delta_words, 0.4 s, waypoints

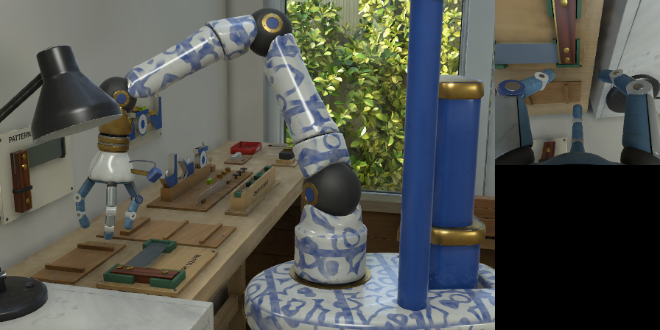R -276 412 1275, -12 99 -5, -71 -12 -69, 76, tips 0 -48 147, 39 23 147, -39 23 146. Camera 533, 0 22 97, 100 1 0

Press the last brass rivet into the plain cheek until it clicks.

R left 15 up 51 tipaway 2 cw 1 tipleft 12 close 1t500502500i500500500m500500500
